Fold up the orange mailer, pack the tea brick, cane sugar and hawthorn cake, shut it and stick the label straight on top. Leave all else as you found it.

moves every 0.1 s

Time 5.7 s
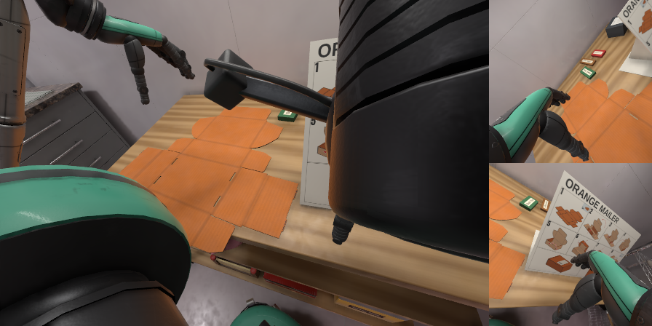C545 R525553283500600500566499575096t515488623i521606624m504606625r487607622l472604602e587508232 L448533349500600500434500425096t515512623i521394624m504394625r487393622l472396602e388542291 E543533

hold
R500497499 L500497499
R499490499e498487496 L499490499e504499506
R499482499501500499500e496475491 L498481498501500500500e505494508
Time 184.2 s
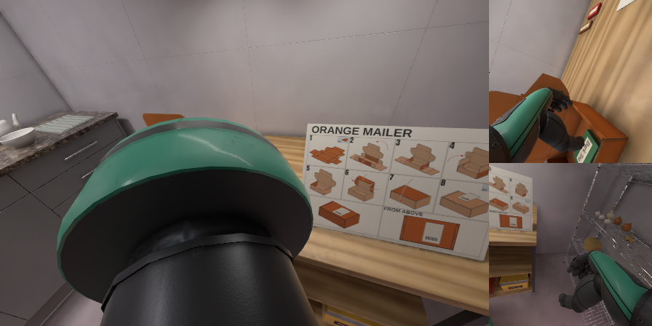C537 R608589193486594532580491559045t515517624i521577626m504577625r488577622l473580609e532565110 L434599375477591535429509430067t515494624i521412626m504412625r488411622l473411609e442596273 E576536

L540498491502518502500e529519510
L541497493503518502500e530517512
L540498495503518501500e530516514
L540498497503518501500e526511515
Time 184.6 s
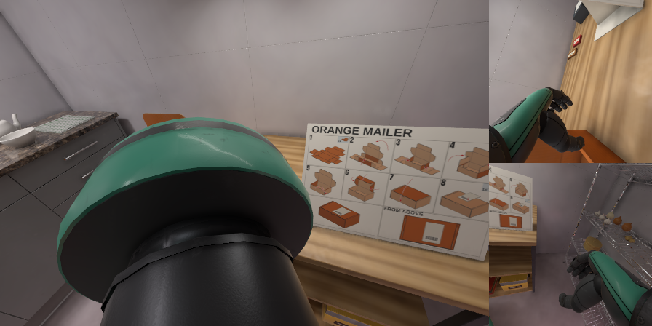C537 R608589193486594532580491559045t515517624i521577626m504577625r488577622l473580609e532565110 L452598372485589543413509451067t515494624i521412626m504412625r488411622l473411609e454603278 E576536

L541499499503518501500e516506511
L541499502502518501500e507502509
L540500503502518502500e502501510
L539501505503518502500e501500512
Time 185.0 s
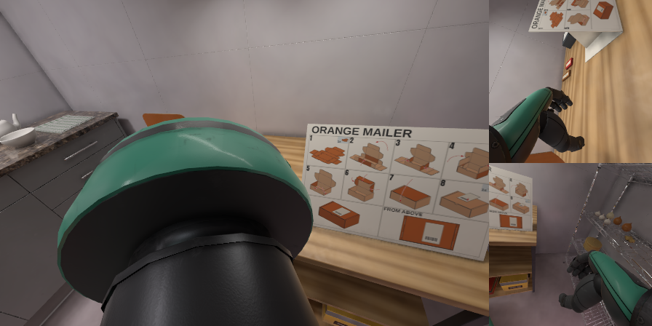C537 R608589193486594532580491559045t515517624i521577626m504577625r488577622l473580609e532565110 L470599373496587549403508476067t515494624i521412626m504412625r488411622l473411609e459605282 E576536

L539501507503518501500e501500515
L539501510503518501500e502499519
L538502512503518501500
L537503513503518501500
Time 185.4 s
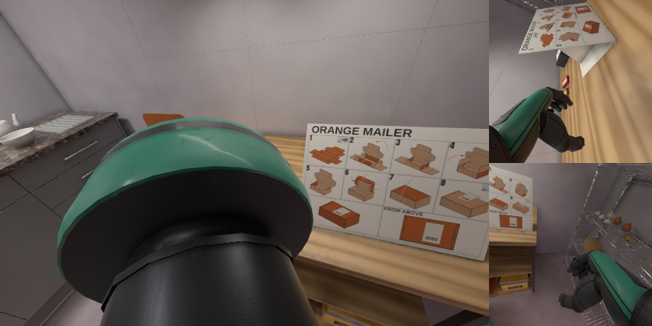C537 R608589193486594532580491559045t515517624i521577626m504577625r488577622l473580609e532565110 L487599378507585552400506504067t515494624i521412626m504412625r488411622l473411609e459605290 E576536

L537503515503518501500
L536504517503517501500
L536504518503516501500
L539505521502511501500e512495528
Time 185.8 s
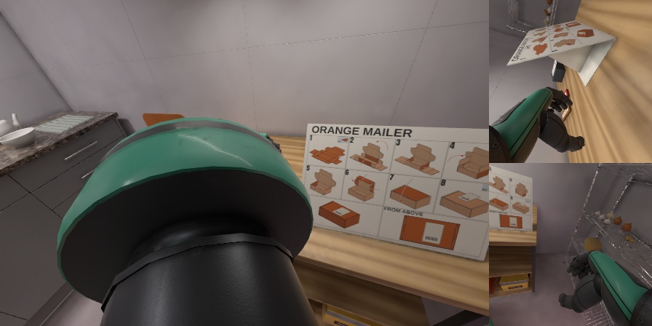C537 R608589193486594532580491559045t515517624i521577626m504577625r488577622l473580609e532565110 L503601385519583552404504529067t515494624i521412626m504412625r488411622l473411609e460602302 E576536

L542506525
L544508528
L543509530
L542509531501500499500
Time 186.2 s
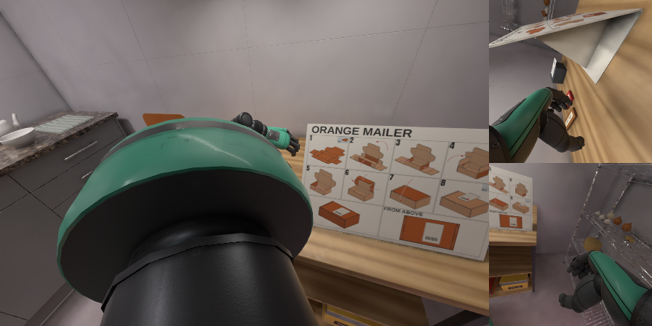C537 R608589193486594532580491559045t515517624i521577626m504577625r488577622l473580609e532565110 L522605397521583551406503533067t515494624i521412626m504412625r488411622l473411609e467599314 E576536

L541509532
L540510533
L539511534501499500500e528486525
L538513534
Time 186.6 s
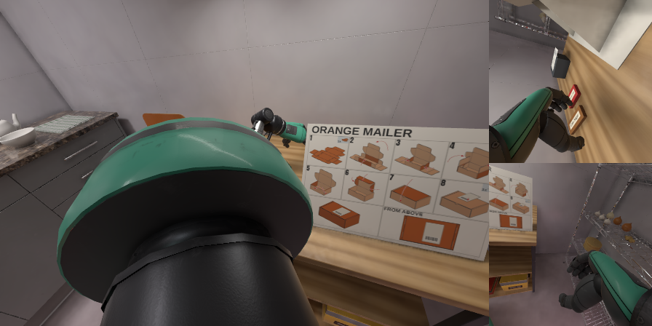C537 R608589193486594532580491559045t515517624i521577626m504577625r488577622l473580609e532565110 L537609410522583551406504534067t515494624i521412626m504412625r488411622l473411609e478594326 E576536

L538513534
L536513534
L532513531
L523510523
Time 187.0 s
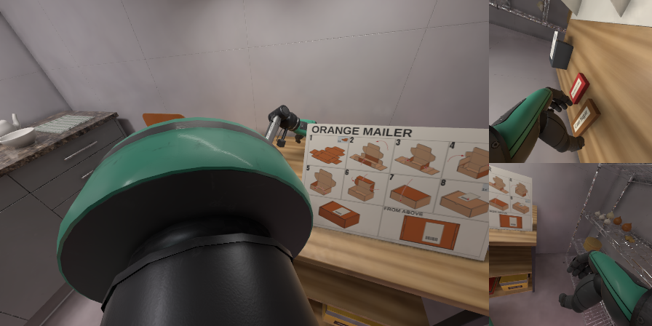C537 R608589193486594532580491559045t515517624i521577626m504577625r488577622l473580609e532565110 L555617426521583551406503534067t515494624i521412626m504412625r488411622l473411609e491583337 E576536

L514505515
L507502507
hold
hold
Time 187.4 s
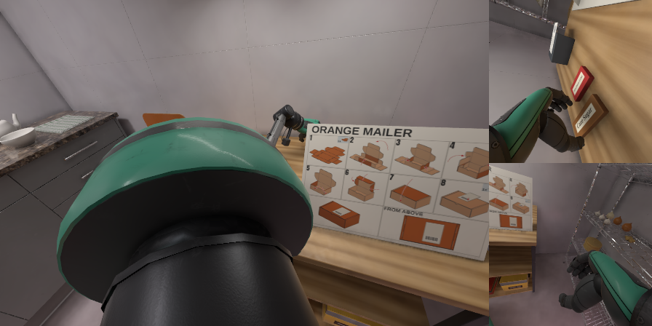C537 R608589193486594532580491559045t515517624i521577626m504577625r488577622l473580609e532565110 L559618429522583552406504534067t515494624i521412626m504412625r488411622l473411609e495578340 E576536

hold
L501508501
L501516501500499500500
L500516501
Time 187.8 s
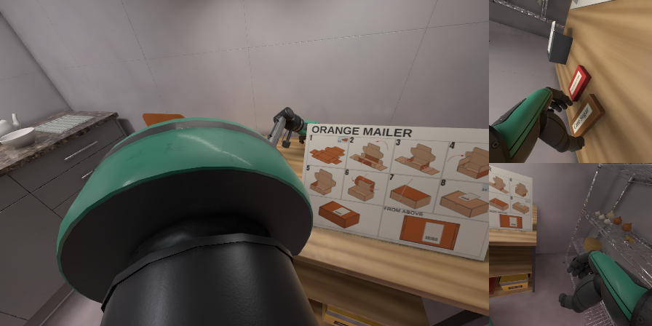C537 R608589193486594532580491559045t515517624i521577626m504577625r488577622l473580609e532565110 L559622430522583552406504533067t515494624i521412626m504412625r488411622l473411609e496578340 E576536

L500512500
L500510500
L500509500
L500505500
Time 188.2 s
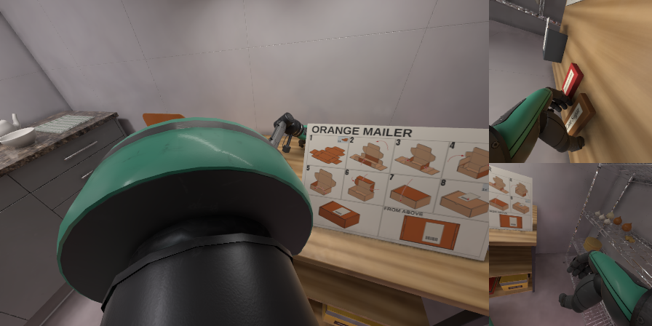C537 R608589193486594532580491559045t515517624i521577626m504577625r488577622l473580609e532565110 L560626430521583552406504533067t515494624i521412626m504412625r488411622l473411609e497578340 E576536

hold
hold
Lt500494500i501504500m500506500r500505500l500503500
Lt500489500i501510500m500511500r500511500l500509500
Lt500488500i500511500m500512500r500512500l500509500
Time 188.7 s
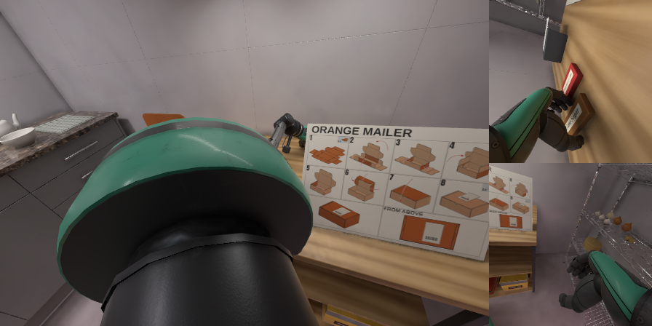C537 R608589193486594532580491559045t515517624i521577626m504577625r488577622l473580609e532565110 L560626430522583552406504533059t515490625i521414626m504417626r488416622l473416611e497578340 E576536

Lt500489500i500511500m500512500r500512500
Lt500490500i500511500m500512500r500512500l499506499
Lt500504500i501512500m500506500r500505500l500509499
Lt500501500i501506500m500502499r500503500l500506500
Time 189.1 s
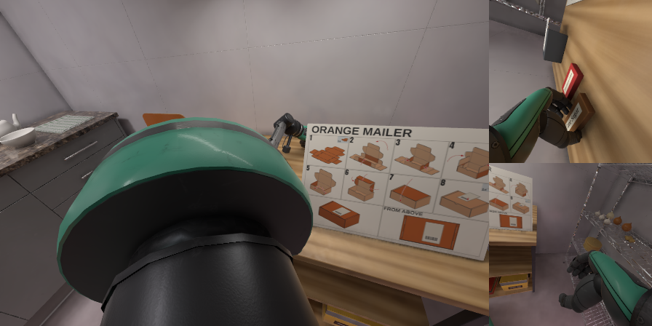C537 R608589193486594532580491559045t515517624i521577626m504577625r488577622l473580609e532565110 L560626430522583552406504533042t515483625i520425626m503426627r488430622l472426609e497578340 E576536

Lt501492498i501500499m501503498
L499503500t501480496i500501498m501503498
Lt501476495i500505499m500505499
Lt501480496i500507499m500507498
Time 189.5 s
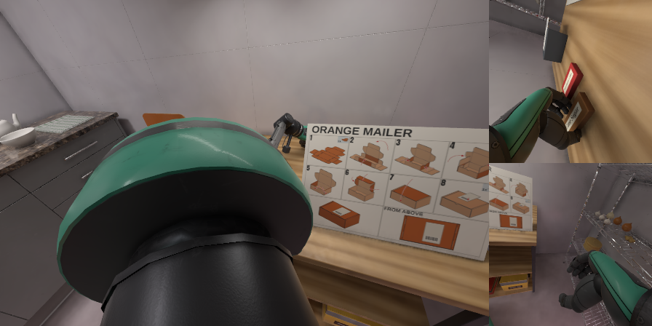C537 R608589193486594532580491559045t515517624i521577626m504577625r488577622l473580609e532565110 L560626430522582552406504533040t516480624i520424625m504425625r488430622l473428610e497578340 E576536

Li500510499m500510498r500502500l500501500
hold
hold
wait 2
L500495500
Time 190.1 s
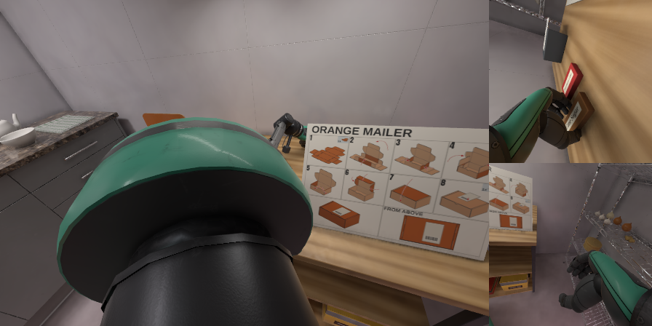C537 R608589193486594532580491559045t515517624i521577626m504577625r488577622l473580609e532565110 L559626430522583552406504533039t515480624i520425625m503426625r488432622l473429610e497578340 E576536

L500483499
L493474492t500484497i500508499m501507499
L479475478t499488498i500507499m501505499
L468480467500501500500t500487497e467532476
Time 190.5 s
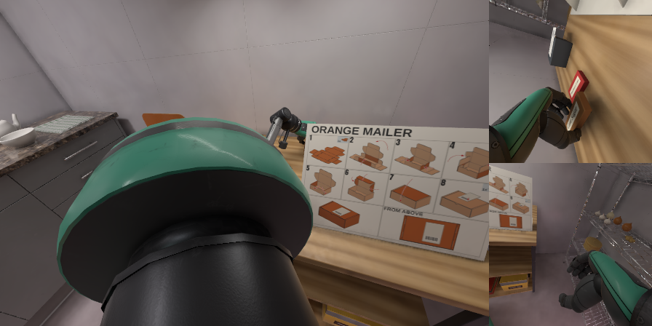C537 R608589193486594532580491559045t515517624i521577626m504577625r488577622l473580609e532565110 L553617424521583552406503533039t515479624i521424626m504427626r488432622l473429610e490583336 E576536

L463482465t500485497i500509498m500507498
L462484466t501483496i499510498
L462486466t501482496i499511498m500508498
L462486467499500500500
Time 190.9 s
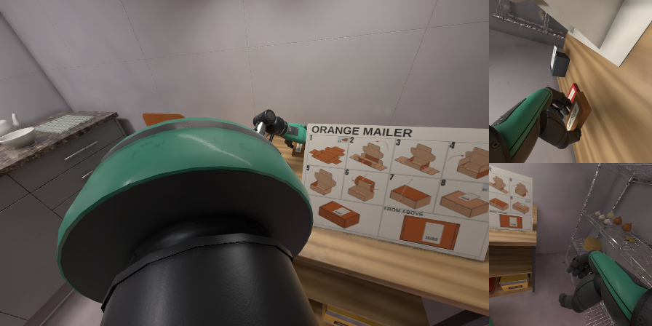C537 R608589193486594532580491559045t515517624i521577626m504577625r488577622l473580609e532565110 L537610409521582553406503533038t515479624i521424625m503427626r488432622l473429610e476594325 E576536

L461486467
L459487468e479512474
L458489469
L458490471
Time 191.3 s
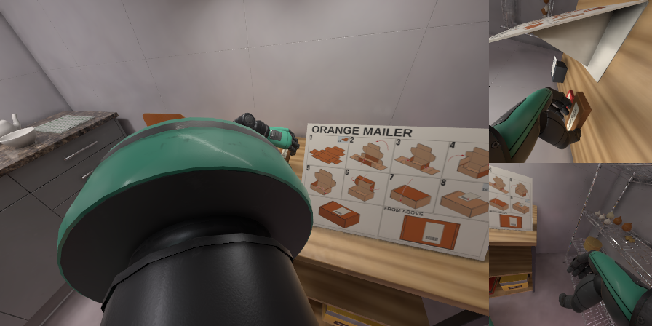C537 R608589193486594532580491559045t515517624i521577626m504577625r488577622l473580609e532565110 L519605395521582553406503533038t515479624i521424625m503427626r488432622l473429610e466600313 E576536

L457490472
L455491473499500500500
L454492475499498500500
L457493478499494500500e489504473
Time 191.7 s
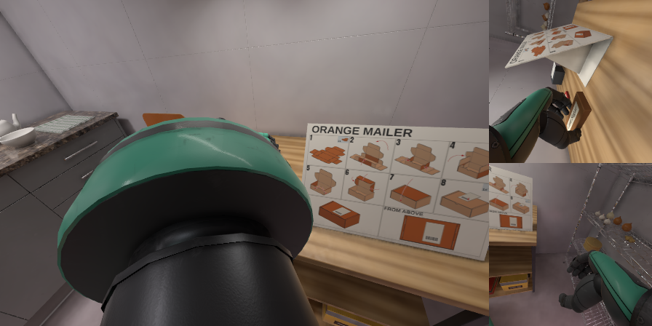C537 R608589193486594532580491559045t515517624i521577626m504577625r488577622l473580609e532565110 L500601384520582553405503530038t515479624i521424625m503427626r488432622l473429610e458602301 E576536

L462495481499488500500
L464496484499483500500
L464496487499482500500
L464497489500482499500
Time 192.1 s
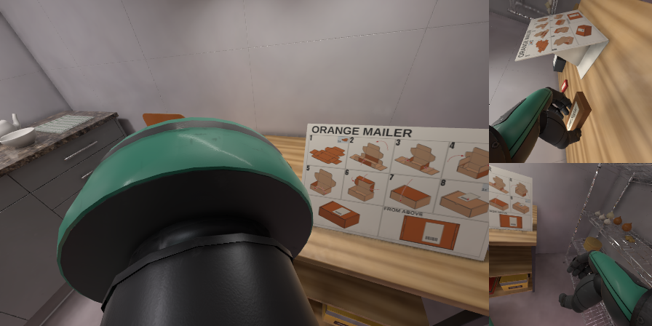C537 R608589193486594532580491559045t515517624i521577626m504577625r488577622l473580609e532565110 L484599377507583556400504507038t515479624i521424625m503427626r488432622l473429610e456603289 E576536

L464497490500482500500
L463498492500482500500e503502480
L463498494500482500500e507503485
L463499496500482500500e515505492
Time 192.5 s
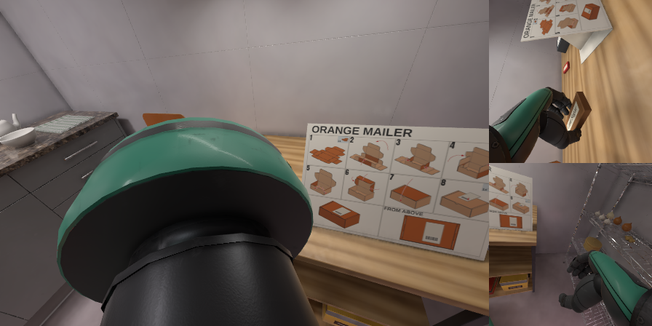C537 R608589193486594532580491559045t515517624i521577626m504577625r488577622l473580609e532565110 L467598374492582556402504480038t515479624i521424625m503427626r488432622l473429610e458605280 E576536

L462498499500482500500e523507502
L462499501499482500500e527508510
L462500502499482500500e523506514
L462500504499482501500e512503510
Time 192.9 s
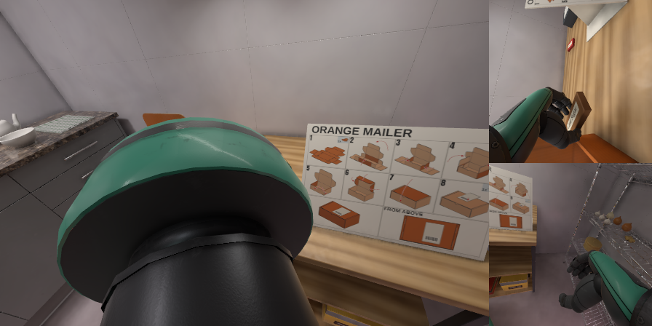C537 R608589193486594532580491559045t515517624i521577626m504577625r488577622l473580609e532565110 L451598373478583551411504455038t515479624i521424625m503427626r488432622l473429610e467607283 E576536

L463500506500482501500e501500507
L463500508500482500500e497499506
L463501509500482500500e496499508
L463501512500482501500
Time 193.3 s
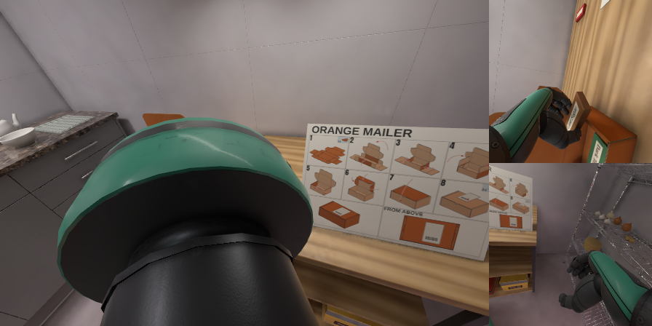C537 R608589193486594532580491559045t515517624i521577626m504577625r488577622l473580609e532565110 L434599376465583544426504433038t515479624i521424625m503427626r488432622l473429610e467607286 E576536

L463501513500482501500
L464501515500482500500
L465502516500482500500
L466502517500482501500
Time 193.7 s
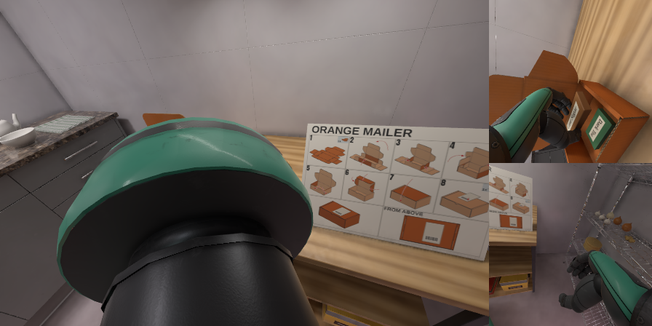C537 R608589193486594532580491559045t515517624i521577626m504577625r488577622l473580609e532565110 L418600382455583532447504416038t515479624i521424625m503427626r488432622l473429610e464606291 E576536

L466501519500483501500e496495520
L474500515501487501500
L488500508501493501500
hold
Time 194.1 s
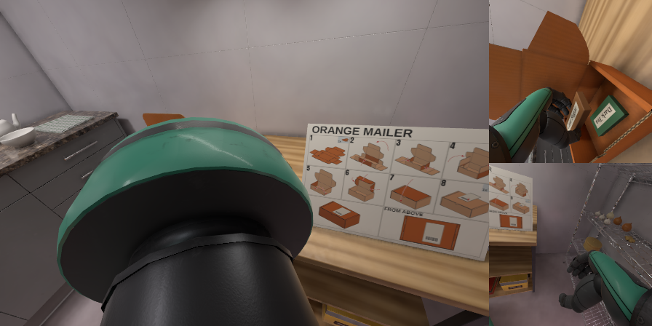C537 R608589193486594532580491559045t515517624i521577626m504577625r488577622l473580609e532565110 L409601386450583525461504408038t515479624i521424625m503427626r488432622l473429610e462604297 E576536

hold
hold
L501515499
L502530499
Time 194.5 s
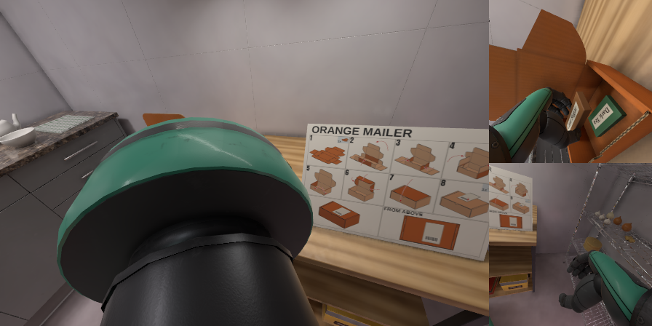C537 R608589193486594532580491559045t515517624i521577626m504577625r488577622l473580609e532565110 L409605386450583525461504408038t515479624i521424625m503427626r488432622l473429610e463605296 E576536

L502533499
L501527500
L501521500
L501518500e507502497
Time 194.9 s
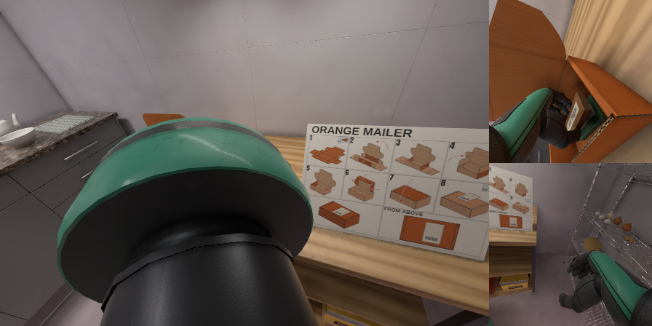C537 R608589193486594532580491559045t515517624i521577626m504577625r488577622l473580609e532565110 L409616386450583525460504408038t515479624i521424625m503427626r488432622l473429610e467607292 E576536

L500513500e506502499
L500510499t500483496m501508497
hold
hold
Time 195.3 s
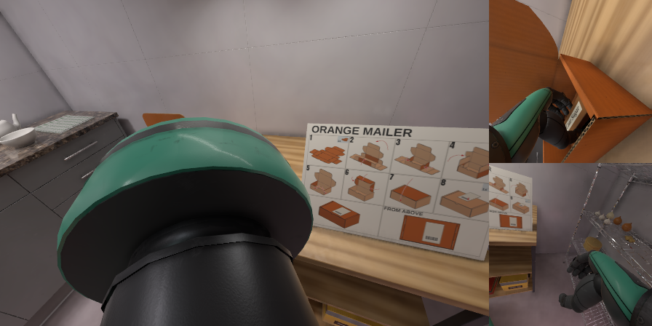C537 R608589193486594532580491559045t515517624i521577626m504577625r488577622l473580609e532565110 L409619386449582525460504408038t515479624i521424625m504427625r488432622l473429610e469607291 E576536

hold
L500501500t500491498i499505499m501504499
Lt499500500i499500500m500500501
Lt500501500i500499500m500499500r500499500l500499500
Lt500501500i500498500m500498500r500498500l500498500
Lt500502500i501498500m500497500r500497500l500497500
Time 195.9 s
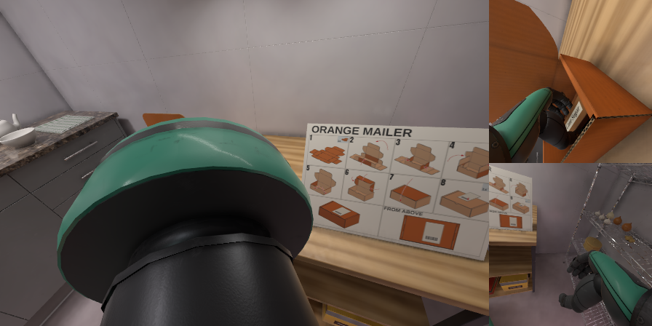C537 R608589193486594532580491559045t515517624i521577626m504577625r488577622l473580609e532565110 L409619386449582526460504408041t515481624i521423626m503427625r488431622l473428610e469607291 E576536

Lt500503500i500497500m500496500r500496500l500496500
L500500501t500509500i500492500m500489500r500488500l500487500
Lt500513500i500488500m501484500r500483500l500485500
Lt500514500i500488500m501485500l500486499
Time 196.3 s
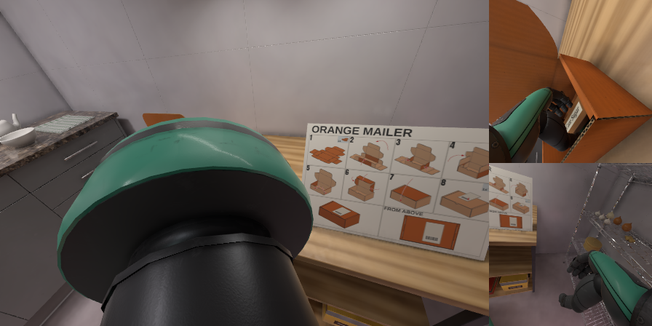C537 R608589193486594532580491559045t515517624i521577626m504577625r488577622l473580609e532565110 L409619386450583525460504408058t515489624i521415626m504416625r488420622l472416610e469607291 E576536

Lt500509500i500494500m500492500r500488499
Ll500495498
Lr500496500l500497499
hold
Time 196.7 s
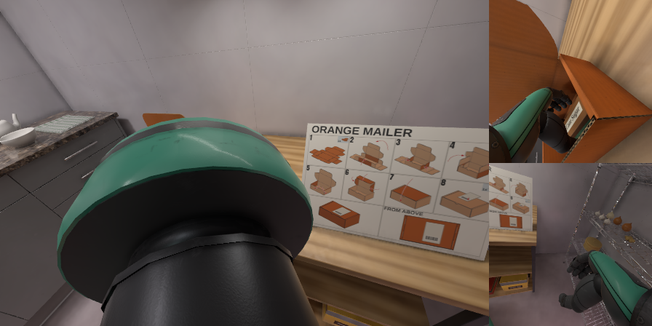C537 R608589193486594532580491559045t515517624i521577626m504577625r488577622l473580609e532565110 L409619386450583525460504408074t515498624i521409626m504408625r488409621l473409609e469607291 E576536

hold
L500494500
L500485500
L499477498500500499500
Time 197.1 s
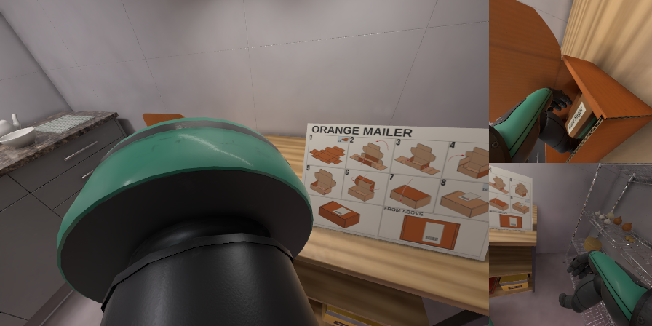C537 R608589193486594532580491559045t515517624i521577626m504577625r488577622l473580609e532565110 L409616386450583525460504408074t515498624i521409626m504408625r488408622l473407608e468607292 E576536

L498474496502500499500
L498472495503500499500
L498472495503500499500e496498506
L506478492502504499500
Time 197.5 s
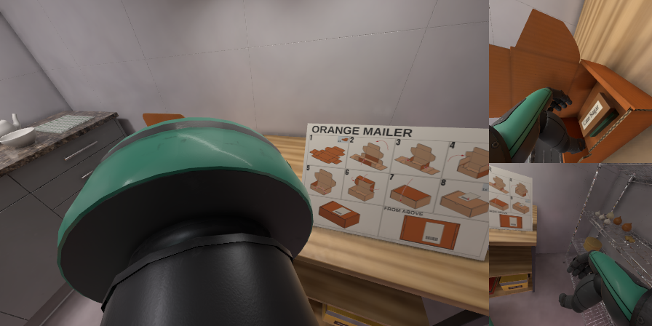C537 R608589193486594532580491559045t515517624i521577626m504577625r488577622l473580609e532565110 L409605384451582528460508409074t515498624i521409626m504408625r488408622l473407608e465606293 E576536

L521488486499511499500
L532494482497516500500
L537496483497517500500
L538496485497517500500
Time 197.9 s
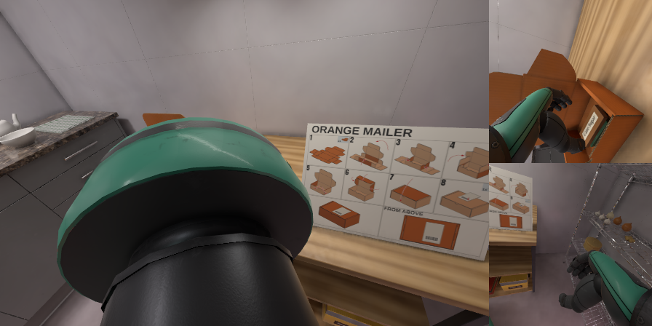C537 R608589193486594532580491559045t515517624i521577626m504577625r488577622l473580609e532565110 L421601378457583536443506418074t515498624i521409626m504408625r488408622l473407608e466607288 E576536

L538497486497518499500e504501491
L539497488497518499500
L540497491497518500500
L540497493496518500500
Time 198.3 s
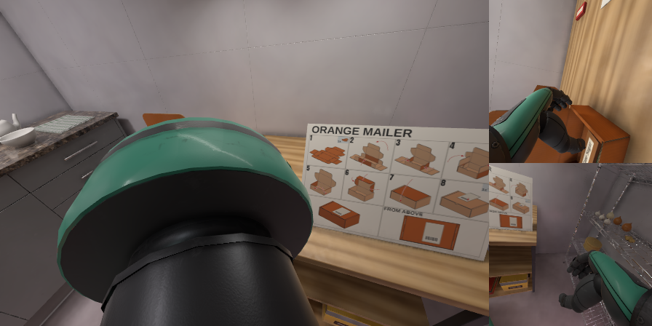C537 R608589193486594532580491559045t515517624i521577626m504577625r488577622l473580609e532565110 L438599373467585542424503435074t515498624i521409626m504408625r488408622l473407608e467607284 E576536

L540498495496518499500
L540498498497518499500e502500505
L540499500497518500500e502500508
L541499502497518500500e500500511
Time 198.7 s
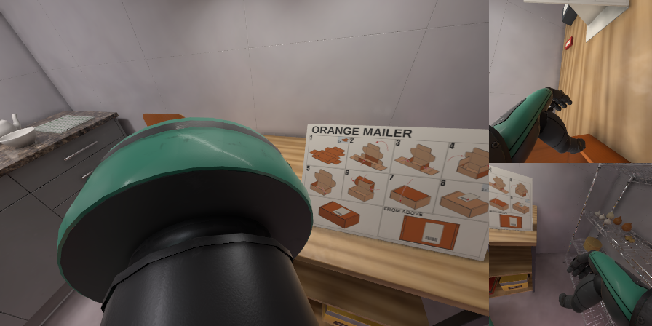C537 R608589193486594532580491559045t515517624i521577626m504577625r488577622l473580609e532565110 L456599373479587545409500458074t515498624i521409626m504408625r488408622l473407608e467607285 E576536

L540499505497517500500e499499514
L540499508497517500500e492497514
L539499509497518500500e481493513
L538501510497518499500e473489514
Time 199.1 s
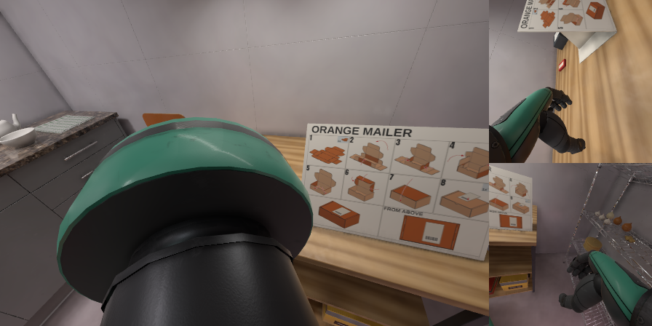C537 R608589193486594532580491559045t515517624i521577626m504577625r488577622l473580609e532565110 L474599376490589545402498482074t515498624i521409626m504408625r488408622l473407608e463606291 E576536

L538501512497518499500e471486518
L538502514497517500500e478487524
L537503515497517500500
L537503517497518499500
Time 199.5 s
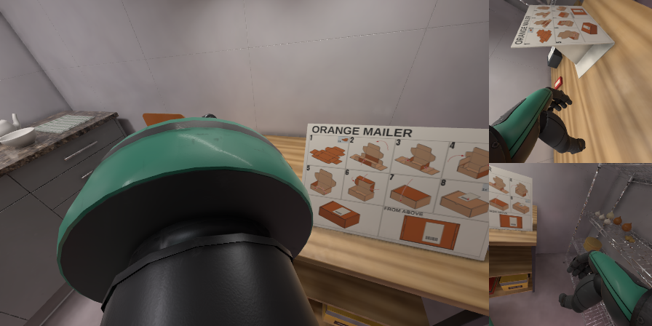C537 R608589193486594532580491559045t515517624i521577626m504577625r488577622l473580609e532565110 L490600382502591541400498508074t515498624i521409626m504408625r488408622l473407608e454600301 E576536

L536502519498518499500
L536503520498516500500
L538504520498513500500
L540505522499509500500
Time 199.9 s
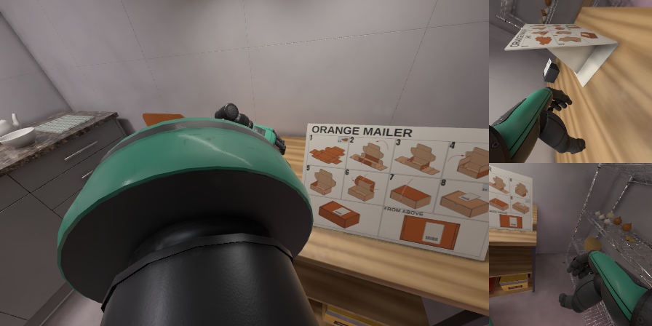C537 R608589193486594532580491559045t515517624i521577626m504577625r488577622l473580609e532565110 L505601389511592537405499530074t515498624i521409626m504408625r488408622l473407608e458595316 E576536

L543506524
L545506524
L546507524
L546508523
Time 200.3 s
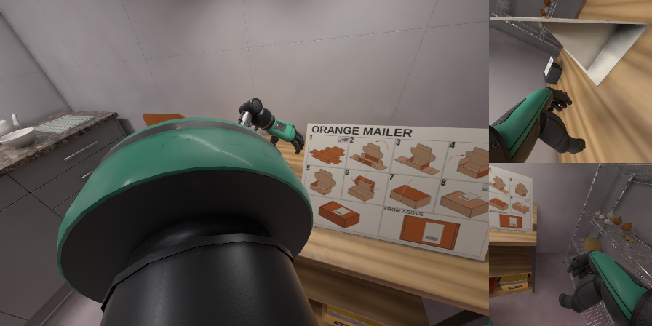C537 R608589193486594532580491559045t515517624i521577626m504577625r488577622l473580609e532565110 L524604399513593535407499536074t515498624i521409626m504408625r488408622l473407608e466590328 E576536

L546510523e529489519
L546511521
L547511519
L547512516
